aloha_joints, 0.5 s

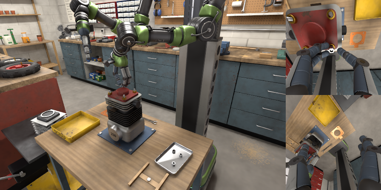R joints 22 15 107 41 -106 121, 535 -335 385, 0 0 -100, -59 -81 0, 126, tips 0 -75 146, 12 74 147, -12 74 147. L joints -34 23 73 36 -80 112, 509 -141 256, 1 1 -100, -18 -98 -1, 20, tips 0 19 145, 12 -19 146, -12 -18 146. Torso joints 829. Base. Camera 1027 395 549, -70 -56 -44, -61 79 -4
[-0.592, 0.405, 1.276, 0.627, -1.397, 1.961, 0.16, 0.000, 0.019, 0.145, 0.012, -0.019, 0.146, -0.012, -0.018, 0.146, 0.393, 0.263, 1.871, 0.707, -1.853, 2.111, 1.00, 0.000, -0.075, 0.146, 0.012, 0.074, 0.147, -0.012, 0.074, 0.147, 0.829, 0.000, 0.000, 0.000]

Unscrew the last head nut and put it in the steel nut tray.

[-0.587, 0.579, 0.995, 0.655, -1.829, 1.249, 0.16, 0.000, 0.019, 0.145, 0.012, -0.018, 0.147, -0.012, -0.018, 0.146, 0.392, 0.261, 1.876, 0.708, -1.853, 2.112, 1.00, 0.000, -0.075, 0.146, 0.012, 0.074, 0.147, -0.012, 0.074, 0.147, 0.829, 0.000, 0.000, 0.000]
